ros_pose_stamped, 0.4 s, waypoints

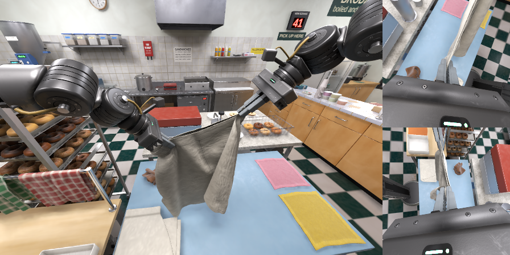R 460 -247 1496, 23 60 -77, 96 0 29, 4. L 494 -16 1381, 20 -60 -78, -98 -15 -13, 3. Base. Head -12 32. Camera 139 -19 1661, 83 -17 -52, -20 -98 0
right_pose: {position: {x: 0.4598, y: -0.2468, z: 1.4964}, orientation: {x: -0.631, y: -0.698, z: -0.318, w: 0.121}}
right_gripper: {position: 0.0040}
left_pose: {position: {x: 0.4941, y: -0.0160, z: 1.3805}, orientation: {x: 0.702, y: -0.629, z: 0.290, w: 0.164}}
left_gripper: {position: 0.0032}
base: {forward: 0.0000, left: 0.0000, turn_left: 0.000}
head: {pan: -0.201, tilt: 0.551}

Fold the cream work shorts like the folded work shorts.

right_pose: {position: {x: 0.4576, y: -0.2668, z: 1.4523}, orientation: {x: -0.611, y: -0.682, z: -0.357, w: 0.185}}
right_gripper: {position: 0.0000}
left_pose: {position: {x: 0.4932, y: -0.0010, z: 1.4299}, orientation: {x: 0.705, y: -0.657, z: 0.247, w: 0.096}}
left_gripper: {position: 0.0000}
head: {pan: -0.200, tilt: 0.551}
